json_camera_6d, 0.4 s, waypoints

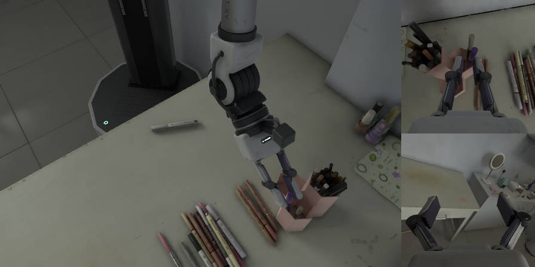R -649 -207 478, 27 83 -48, -87 0 -49, 96. L 150 106 541, 44 89 12, -88 46 -14, 18. Camera 607, -3 -55 -83
{"right": {"position": [-0.649, -0.207, 0.478], "rotation": [0.413, -0.551, -0.725, -0.870, -0.002, -0.494], "gripper": 0.096}, "left": {"position": [0.150, 0.106, 0.541], "rotation": [0.183, 0.045, -0.982, -0.879, 0.455, -0.143], "gripper": 0.018}}

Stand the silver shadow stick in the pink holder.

{"right": {"position": [-0.649, -0.207, 0.478], "rotation": [0.414, -0.551, -0.725, -0.869, -0.003, -0.494], "gripper": 0.096}, "left": {"position": [0.145, 0.095, 0.538], "rotation": [0.184, 0.045, -0.982, -0.879, 0.454, -0.144], "gripper": 0.018}}
